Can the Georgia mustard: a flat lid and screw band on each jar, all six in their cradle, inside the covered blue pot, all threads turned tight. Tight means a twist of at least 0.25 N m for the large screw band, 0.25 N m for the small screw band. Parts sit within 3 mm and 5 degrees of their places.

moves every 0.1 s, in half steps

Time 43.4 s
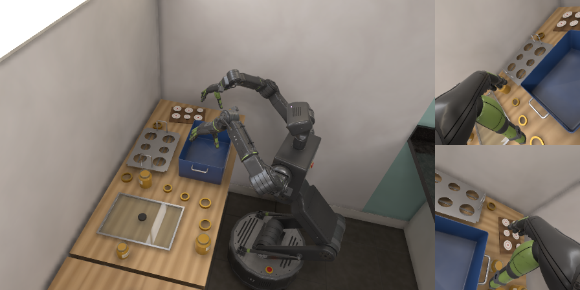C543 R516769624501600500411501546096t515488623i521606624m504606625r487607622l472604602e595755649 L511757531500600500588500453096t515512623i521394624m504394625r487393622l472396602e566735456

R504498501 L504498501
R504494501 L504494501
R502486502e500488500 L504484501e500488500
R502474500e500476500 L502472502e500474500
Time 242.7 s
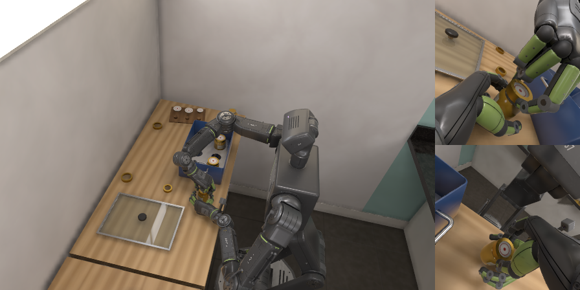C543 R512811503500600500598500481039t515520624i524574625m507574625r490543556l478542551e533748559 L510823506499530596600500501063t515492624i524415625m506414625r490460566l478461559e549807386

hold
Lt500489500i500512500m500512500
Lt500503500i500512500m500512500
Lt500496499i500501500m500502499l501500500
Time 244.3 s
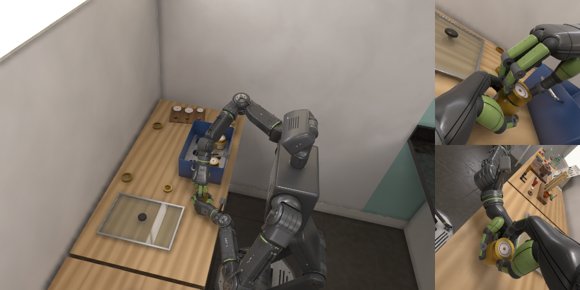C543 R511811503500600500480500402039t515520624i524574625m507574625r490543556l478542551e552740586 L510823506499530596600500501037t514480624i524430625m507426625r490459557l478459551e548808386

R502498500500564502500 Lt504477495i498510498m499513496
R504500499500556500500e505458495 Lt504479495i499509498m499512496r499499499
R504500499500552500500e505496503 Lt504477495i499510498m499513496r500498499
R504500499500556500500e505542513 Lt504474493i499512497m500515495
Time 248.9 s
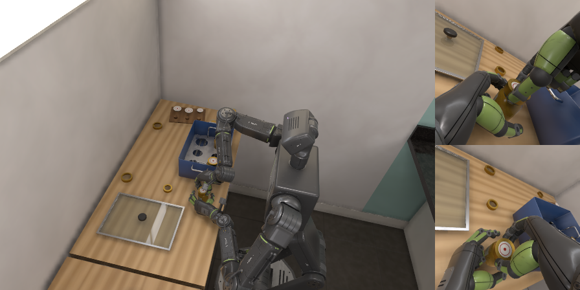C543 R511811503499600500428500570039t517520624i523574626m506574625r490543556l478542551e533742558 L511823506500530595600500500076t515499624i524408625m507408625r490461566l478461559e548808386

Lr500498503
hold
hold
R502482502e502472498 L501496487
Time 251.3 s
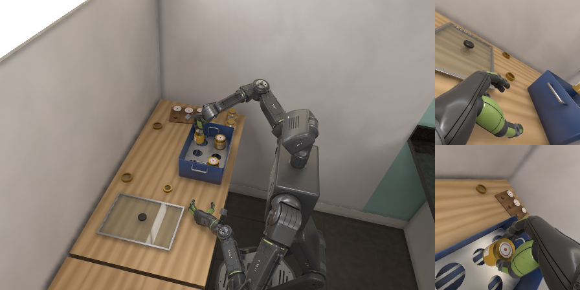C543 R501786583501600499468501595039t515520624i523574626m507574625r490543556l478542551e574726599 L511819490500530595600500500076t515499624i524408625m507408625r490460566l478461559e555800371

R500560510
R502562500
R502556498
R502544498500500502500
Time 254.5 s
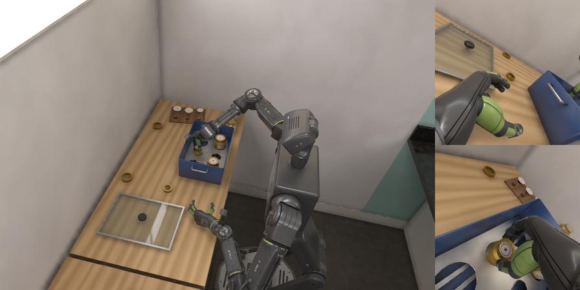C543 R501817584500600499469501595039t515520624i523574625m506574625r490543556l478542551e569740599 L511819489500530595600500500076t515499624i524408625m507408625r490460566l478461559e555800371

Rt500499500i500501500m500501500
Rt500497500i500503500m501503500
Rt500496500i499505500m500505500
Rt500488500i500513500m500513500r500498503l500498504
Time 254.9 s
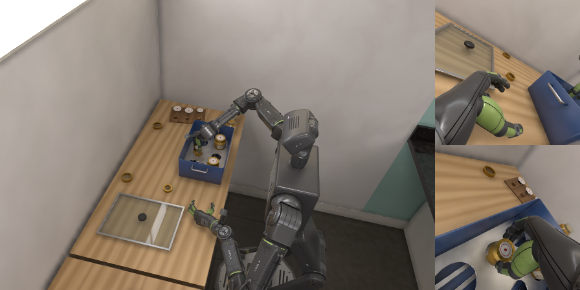C543 R501817584500600499469501595046t515516624i523577625m507577625r490543556l478542551e569740599 L511819489500530595600500500076t515499624i524408625m507408625r490460566l478461559e555800371

Rt500490500i500509500m500509500r500499503l500499503
Rt500495500m500505500r500498506l501498506
Rr500499504
Rm500499500l500500503
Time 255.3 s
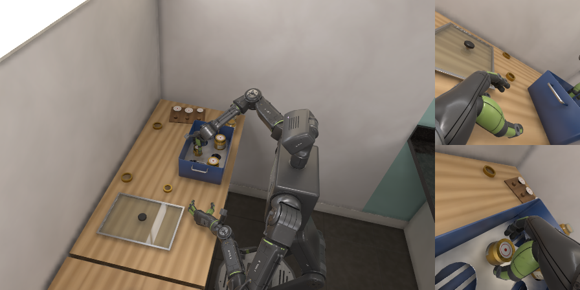C543 R501817584500600499469501595063t515508624i523586625m506586625r490541562l479539557e569740599 L511819489500530595600500500076t515499624i524408625m507408625r490460566l478461559e555800371

R502496500r500500502l500500502
R502484500r500500502e500488498
R502466500r500500502
R504442497r500500502l501500501
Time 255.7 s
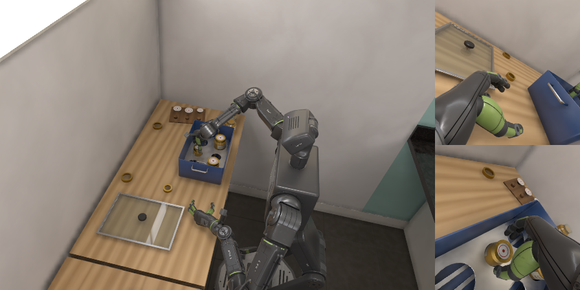C543 R501814584500600499469501595063t515508624i523586625m506585626r490541564l478539559e569738599 L511820489500530595600500500076t515499624i524408625m507408625r490460566l478461559e555800371

R504424497
R502412500
R503412505500498500500r500499501e519466502
R508430521500492500500e533474510
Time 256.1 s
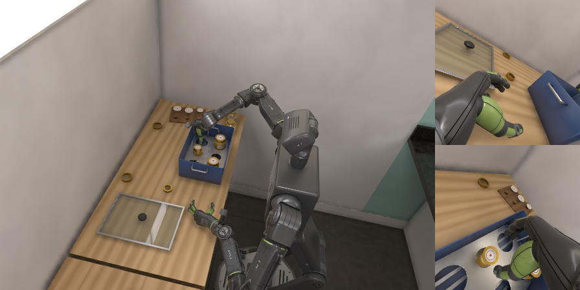C543 R501797584500600499468500595063t515508624i523586625m506585626r490541566l479539559e573731600 L511819489500530595600500500076t515499624i524408625m507408625r490460566l478461559e555800371

R517452541500482500500e553492522
R527480570500466500500e583518534
R533500591500452500500e606534537
R537512601500444500500e615544531
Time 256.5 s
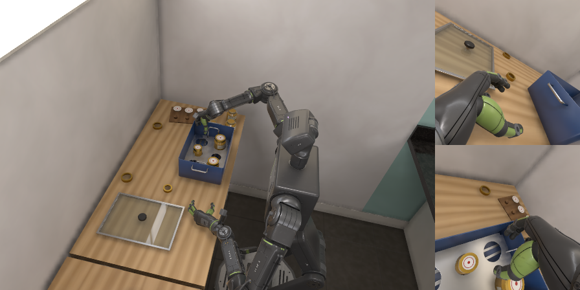C543 R506792598500600499447501585063t515508624i523586625m506585626r490540566l479539559e590734606 L511820489500530595600500500076t515499624i524408625m507408625r490460566l478461559e555800371

R538514603500440500500
R536516603500438500500
R535516599500438500500
R534514595502440500500
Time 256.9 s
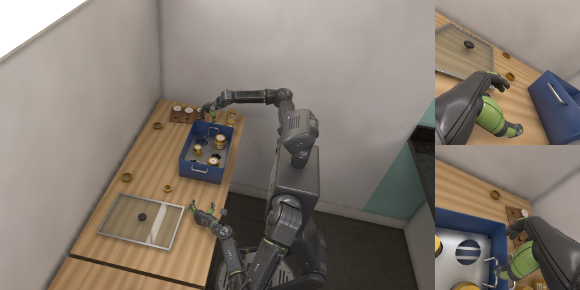C543 R513795620501600499416501554063t515508624i523586625m506585626r490540566l479539559e610743609 L511819489500530595600500500076t515499624i524408625m507408625r490460566l478461559e555800371

R533512589502442502500
R530518584500446502500
R528528578500448502500
R522534569502452502500
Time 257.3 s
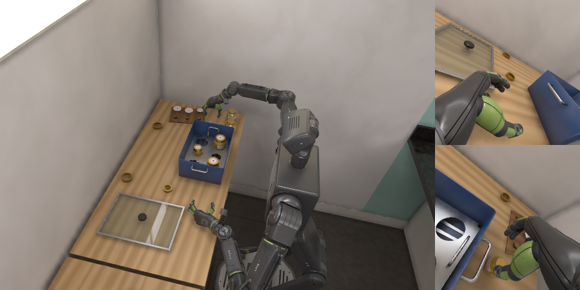C543 R519800639500600499402501517063t515508624i523586625m506585626r490540566l479539559e612745609 L511819489500530595600500500076t515499624i524408625m507408625r490460566l478461559e555800371

R519544553502460502500
R514548536502472502500
R508542519500484502500
R503528505
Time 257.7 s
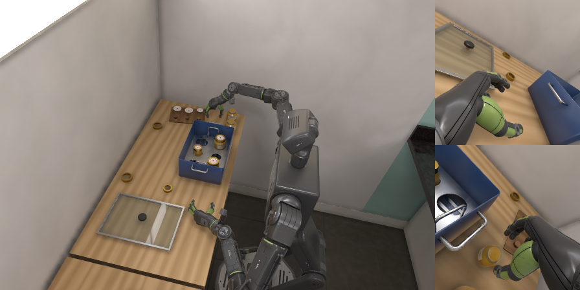C543 R522810649500600500400500496063t515508624i523586625m506585626r490540566l479539559e605746609 L511820489500530595600500500076t515499624i524408625m507408625r490460566l478461559e555800371

L502498498
R504500497502500500500
hold
hold
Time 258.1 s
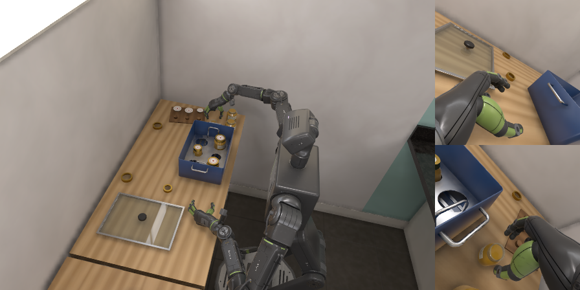C543 R522812649500600500400500495063t515508624i523586625m506585626r490540566l479539559e605746609 L511819489500530595600500500076t515499624i524408625m507408625r490460566l478461559e555800371

R500510498t501502500i500499500m500499500
R500524498t501509500i500496500m500496499r500501499l500500499
R502532498500498500500t500504500i500498500m500498500l501500500
R502532498t500510499i500494500m500494499r500500498l500500498
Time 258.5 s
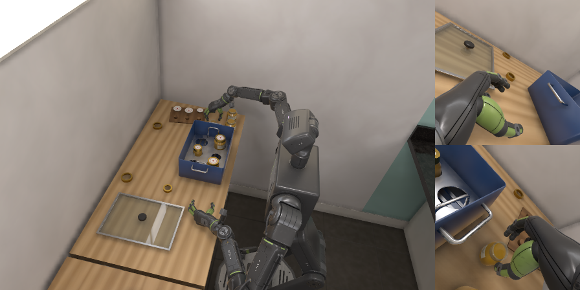C543 R522817649500600500400500495054t515513624i523583625m506583625r490541565l479539559e603747609 L511820489500530595600500500076t515499624i524408625m507408625r490460566l478461559e555800371

R502524498t500497500i501500500m500501500r500500501l500500501
R502516498t500496500l500500501
R502506498
Ri500501500
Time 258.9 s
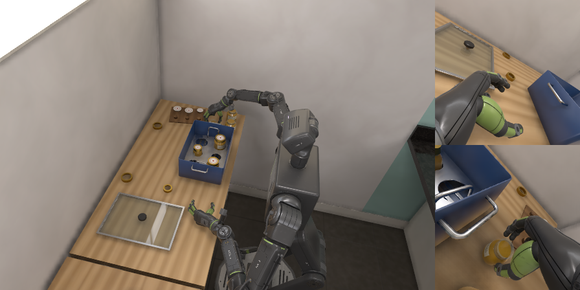C543 R522821649500600500400500495057t515511624i524583625m506583625r490540566l479539560e601749609 L511819489500530595600500500076t515499624i524408625m507408625r490460566l478461559e555800371

hold
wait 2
Rt500506500i500494500m500494500
Rt500512500i500488500m500488500
Rt500512500i500488500m500488500
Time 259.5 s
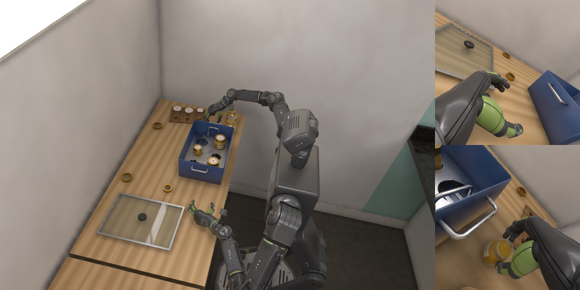C543 R522821649500600500400500495041t515518624i524575625m506575625r490540566l479539560e601749609 L511819489500530595600500500076t515499624i524408625m507408625r490460566l478461559e555800371

Rt500511500i500488500m500488500
Rt500499500i499500500m500495500
R502494498t500500499i499498500m499500500
R502482498t501512497i499493498m500496498r500500498l500500499
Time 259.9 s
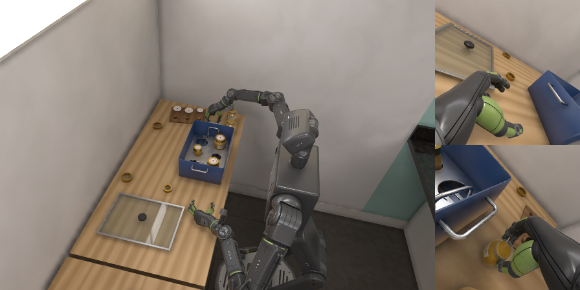C543 R522821649500600500400500495037t515519624i524572626m506570625r490540566l479539560e601749609 L511820489500530595600500500076t515499624i524408625m507408625r490460566l478461559e555800371

R502464498t502524494i499488497m500491497r500500497l500500497
R497438496t503531491i498484496m500487495l501500497
R491418496r500500497
R478404492t503530491i498483495m499486495r500500497l501501497e489474498
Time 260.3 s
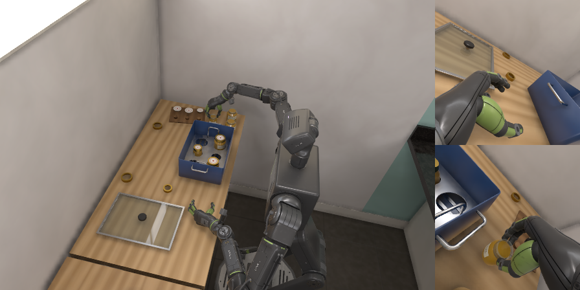C543 R521808649500600500400500495033t515522624i524571626m506569625r490540563l479539557e604746609 L511819489500530595600500500076t515499624i524408625m507408625r490460566l478461559e555800371

R463400487e477470497
R450402478500504500500r500500497l500500498e471470496
R446412466500508498500r500500497l500500498e468470494
R441424453500512500500e472468494
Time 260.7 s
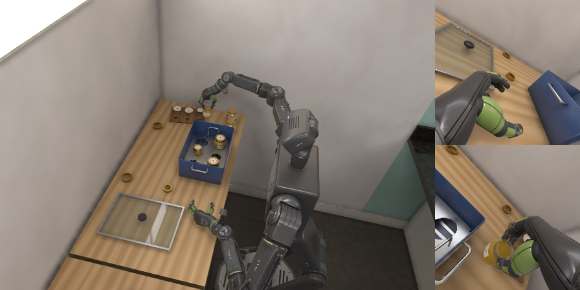C543 R510789644500600500400500499033t515522624i524570625m506568625r490540559l479540553e598740608 L511820489500530595600500500076t515499624i524408625m507408625r490460566l478461559e555800371

R436436440500518500500i498484496r500501497l500501498
R432452430500522500500
R433468422500524500500
R435482415500524500500m500487495r499501499l500501499
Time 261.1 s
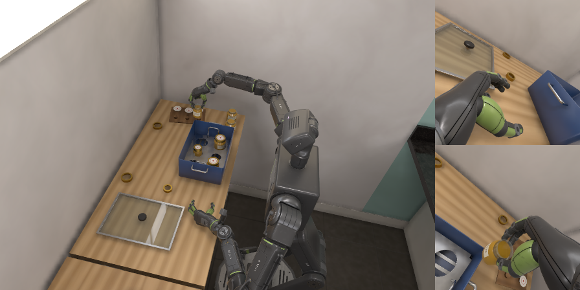C543 R495780629500600500401500514033t515522624i525570626m506568625r490541557l478541552e592734606 L511820489500530595600500500076t515499624i524408625m507408625r490460566l478461559e555800371

R437492413500524500500
R442502410500524502500
R448510407500526502500r500502499
R451516404500526500500
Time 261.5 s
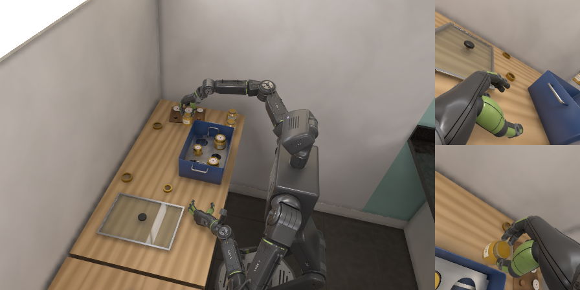C543 R482782610500600500405500532033t515522624i525570626m506569625r490543556l478542551e584729603 L511820489500530595600500500076t515499624i524408625m507408625r490460566l478461559e555800371

R453518403500524500500
R455522403500522500500
R458522405500518502500
R460524404
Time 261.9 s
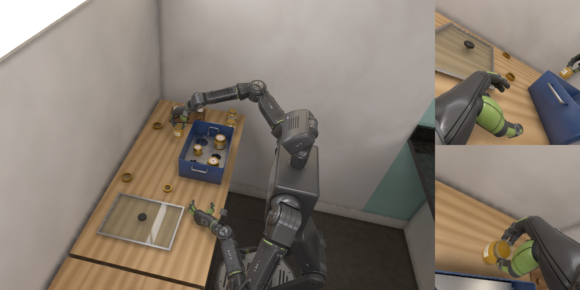C543 R473788590500600501410500544033t515522624i525570626m506568625r490543556l478542551e570726597 L511820489500530595600500500076t515499624i524408625m507408625r490460566l478461559e555800371

R458526405498504500500e434494457
R459536409e433500453
R460546414e435512452
R464562426500500502500e440526455
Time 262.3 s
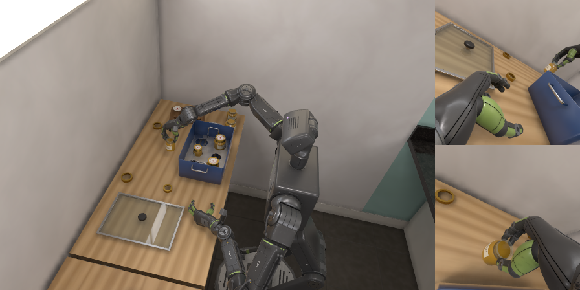C543 R463797571500600500411501545033t515522624i525570626m506568625r490543556l478542551e557727587 L511820489500530595600500500076t515499624i524408625m507408625r490460566l478461559e555800371

R471572437e444536458
R481578457e456538466
R488576474e466542474
R496564491e481546490
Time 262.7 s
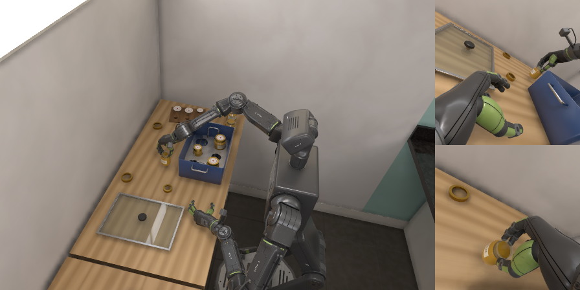C543 R459814562500600500411500545033t515522624i525570626m506568625r490543556l478542551e547734580 L511820489500530595600500500076t515499624i524408625m507408625r490460566l478461559e555800371

R502550498e489548498
R502530500e494534499
R504518501
R502504500
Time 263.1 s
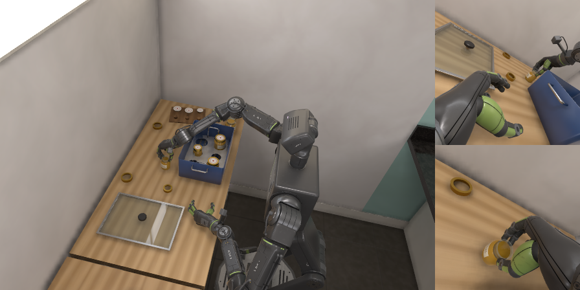C543 R459821562500600500411500545033t515522624i525570626m506569625r490543556l478542551e546741580 L511819489500530595600500500076t515499624i524408625m507408625r490460566l478461559e555800371

R502500500
hold
hold
Rt501516497i498492498m500494498 L504488489
Rt501500500i500499500m500499500 L505476476
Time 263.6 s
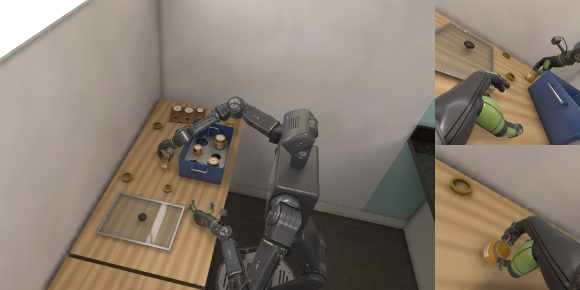C543 R459821562500600500411500545033t515522624i525570626m506569625r490543556l478542551e546742580 L511819488500530595600500500076t515499624i524408625m507408625r490460566l478461559e555799370

Rt500498500i500502500m500502500 L508478460e520476467
Rt500496500i500504500m500504500 L508488451e537480464
Rt500491500i500510500m500511500r500499502l500499501 L509494455e539484470
R504496499t500489500i499513500m500514500r500496504l500499503 L508496468
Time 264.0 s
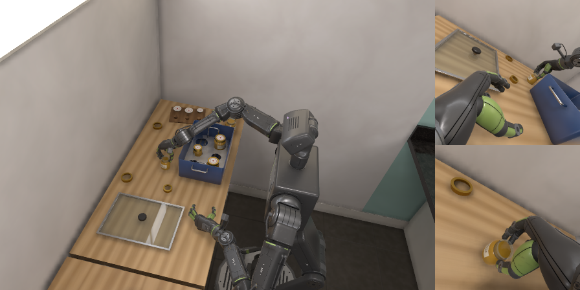C543 R459821562500600500411500545043t515516624i525575626m506574625r490543556l478541551e546742580 L512816479500530595600500500076t515499624i524408625m507408625r490460566l478461559e562794363

R502480502t500493500i499508500m500510500r500499505 L505498483
R503456504m500504500r500499503l501499506
R506430507r500501504
R515414515t501501500l500500503e522452516
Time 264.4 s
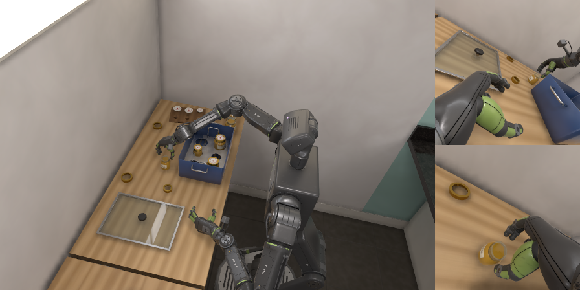C543 R459813563500600500411500545059t514509624i524584626m506584625r490541561l478540557e548738582 L513816477500530595600500500076t515499624i524408625m507408625r490460566l478461559e563793361

R532410534r500501503l500500502
R550418553r500500502
R561436569
R567450578500500498500r500499501l501499501
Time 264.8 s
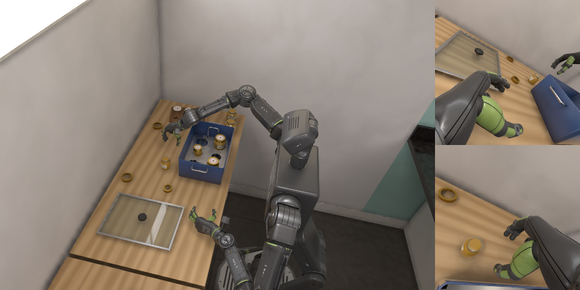C543 R468796573499600500411499545059t515510624i524584626m506584625r490541565l478540559e560729591 L513816477500530595600500500076t515499624i524408625m507408625r490460566l478461559e563793361

R570460581r500499501
R570462580e583494544
R561466569
R551470557r500500501
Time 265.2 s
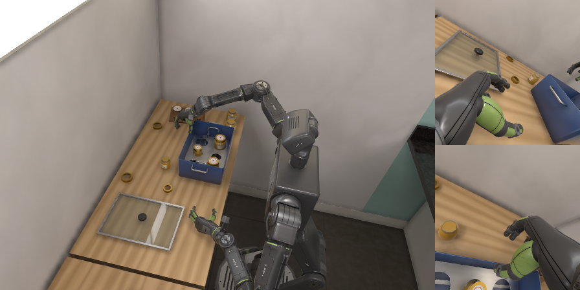C543 R482788590500600500411500545058t515510624i524584626m506584625r490540565l479539560e578728601 L513816478500530595600500500076t515499624i524408625m507408625r490460566l478461559e563793361

R538478543
R526484529
R515492513
hold
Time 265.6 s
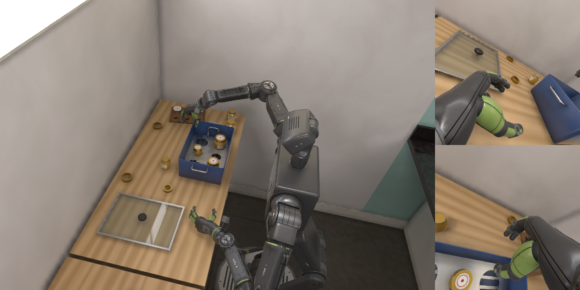C543 R488785597500600500411500545058t515510624i524584626m506584625r490540566l479539560e585730604 L513816478500530595600500500076t515499624i524408625m507408625r490460566l478461559e563793361

hold
hold
B503498500
B512492500
B524483501
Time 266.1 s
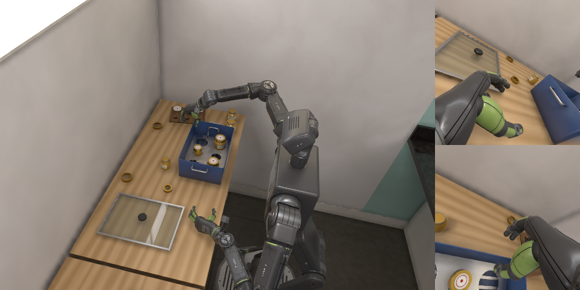C543 R487784597500600500411500545058t515510624i524584626m506584625r490540566l479539560e583730605 L512815478500529596600501500076t515499624i524408625m507408625r490460566l478461559e562793363

B535474501
B543468501
B548466501
B548467501
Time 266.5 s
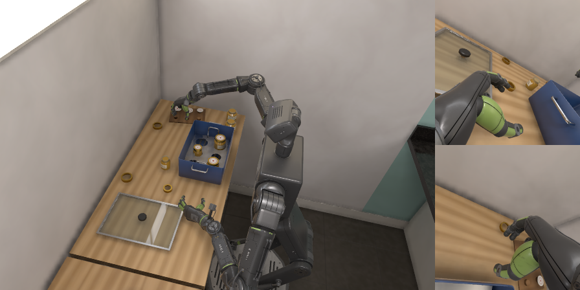C543 R472786614500600500411500545058t515510624i524584626m506584625r490540566l479539560e568730621 L497816495499530595600500501076t515499624i524408625m507408625r490460566l478461559e547793379

B543470501
B534475501
B523483501
B511492500
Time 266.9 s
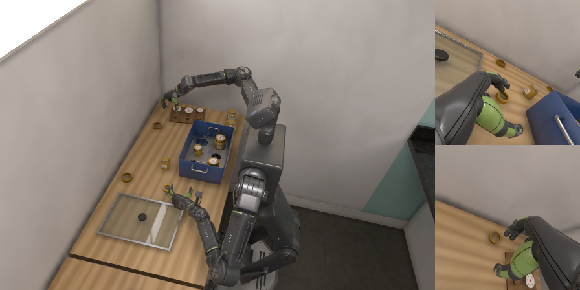C543 R458786628500600500411501545058t515510624i524584626m506584625r490540566l479539560e556730635 L483816509499530595600500501076t515499624i524408625m507408625r490460566l478461559e536793392

hold
hold
R501496496
hold
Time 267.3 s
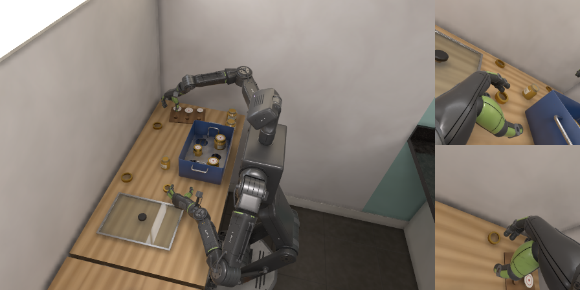C543 R459784627500600500411500545058t515510624i524584626m506584625r490540566l479539560e555730635 L484815508499530596600501501076t515499624i524408625m507408625r490460566l478461559e535793392

hold
hold
hold
hold
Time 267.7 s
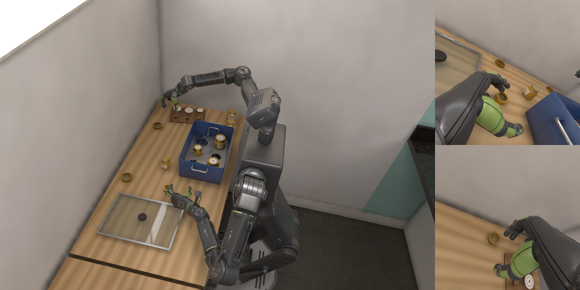C543 R458785628500600500411500545058t515510624i524584626m506584625r490540566l479539560e555730635 L483816509499530595600500501076t515499624i524408625m507408625r490460566l478461559e534793393

hold
hold
Rt500498500i500502500m500497499
Rt499492501i497509501m499481492
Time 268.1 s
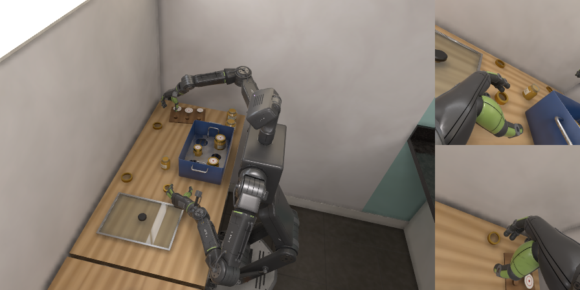C543 R458785628500600500411500545058t515510624i524584626m506583625r490540566l479539560e555730635 L483816509499530595600500501076t515499624i524408625m507408625r490460566l478461559e534793393

Rt500485500i495516500m499465474
Rt500482499i494514499m500466458
Rt500486498i494512497m501480464
Rt500492498m501494477
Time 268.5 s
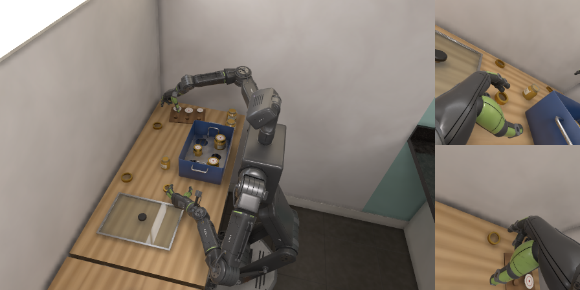C543 R458785628500600500411500545067t515491624i517601625m506544585r490540566l479539560e555730635 L483816509499530595600500501076t515499624i524408625m507408625r490460566l478461559e534793393

hold
Rm500500495
hold
hold
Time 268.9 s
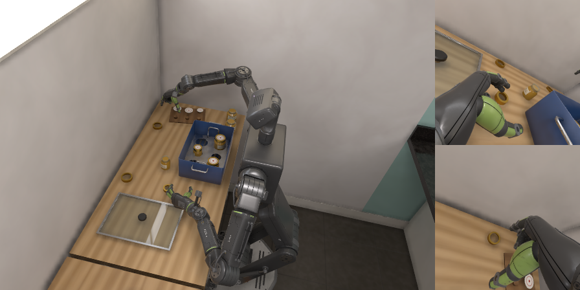C543 R458785628500600500411500545071t515488623i515605624m506543575r490540566l479539560e555730635 L483816509499530595600500501076t515499624i524408625m507408625r490460566l478461559e535793393

R513506512t500508502i500493502
R522516530500504500500t500516501i500482498
R537528550500512500500t500516498 L502498500
R546534564500520500500t500511495i500488491
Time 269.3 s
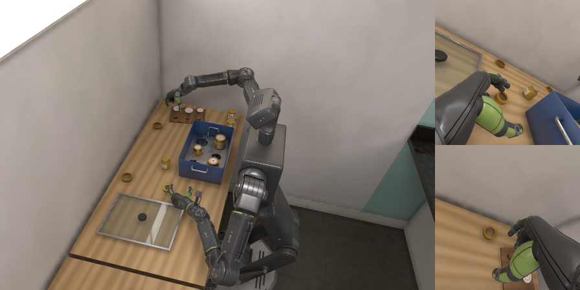C543 R463790635500600500413500550046t515504623i515587622m506543574r490540566l479539560e559733637 L483816509499530595600500501076t515499624i524408625m507408625r490460566l478461559e534793393

R554542575500526500500t500510488i501488484
R557546578500532500500t501510485i501490487
R557546580500534500500t501508489i501497492
R557544580502536500500t500505493i500499498
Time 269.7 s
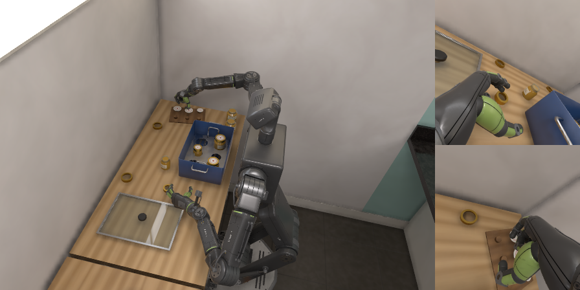C543 R475800653500600499427501569030t516516608i516577608m506543574r490540566l479539560e568739640 L483816509499530595600500501076t515499624i524408625m507408625r490460566l478461559e534793393

R557544580502536500500t500502498i500499499r500500499
R557544578500534500500t500505499i501494499m500500498r500500498l500500498
R557544580500534502500t500501499i500499500m501500500r500499500l500500499
R557544580502534502500m500500501r500500501
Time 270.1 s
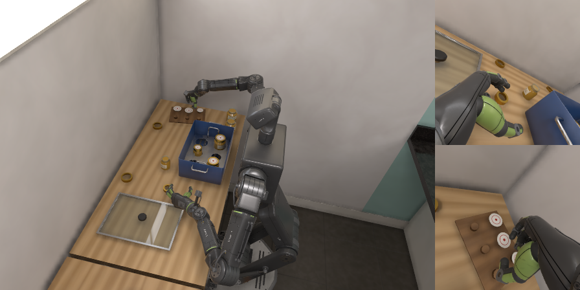C543 R487810671500600499447500585025t516519606i517574607m506543574r490540565l479539559e574743640 L483816509499530595600500501076t515499624i524408625m507408625r490460566l478461559e534793393

R559544578502534500500t500499500m500500501l500500501
R556542574500532500500
R548540564500526500500
R537536552502518500500
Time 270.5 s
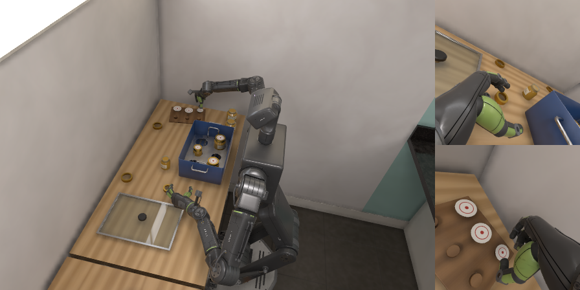C543 R498820686500600499467501594026t516518607i516575607m506543574r490540566l479539560e576746641 L483816509499530595600500501076t515499624i524408625m507408625r490460566l478461559e534793393

R525532532502510500500
R514526518
R505514505
hold
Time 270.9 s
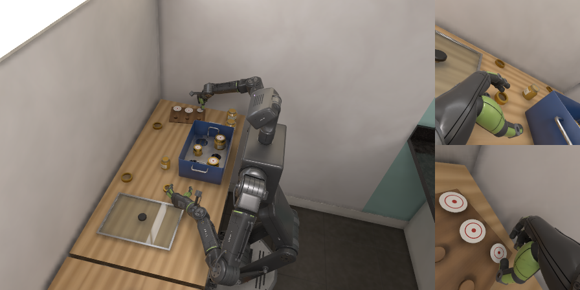C543 R500825690500600500469500595026t516518607i516575607m506543574r490540566l479539560e575747640 L483816509499530595600500501076t515499624i524408625m507408625r490460566l478461559e534793393

R502496498
hold
R502498498
R501510496
R503522495
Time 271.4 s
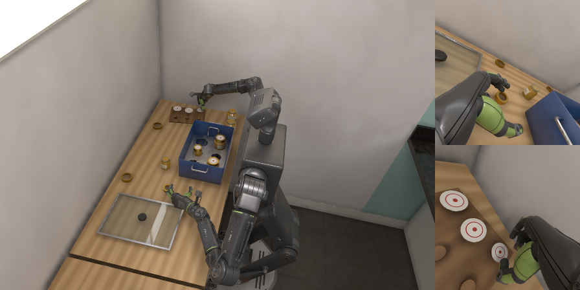C543 R500827690500600500469500595026t516518607i516575607m506543574r490540566l479539560e574747640 L483816509499530595600500501076t515499624i524408625m507408625r490460566l478461559e534793393

R503528495
R501528496
R502522498
R502514498
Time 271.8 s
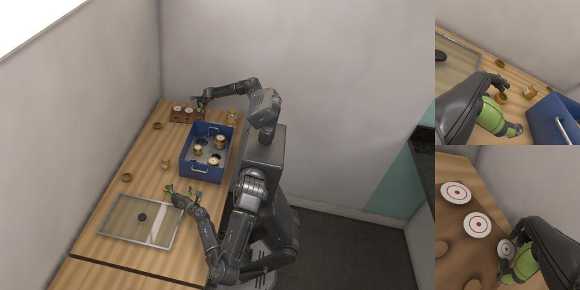C543 R501833689500600500469500595026t516518607i516575607m506543574r490540566l479539560e572749640 L483816509499530595600500501076t515499624i524408625m507408625r490460566l478461559e534793393

R502506498
R502500498
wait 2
Rt501505500i501495501
R502496498500502500500
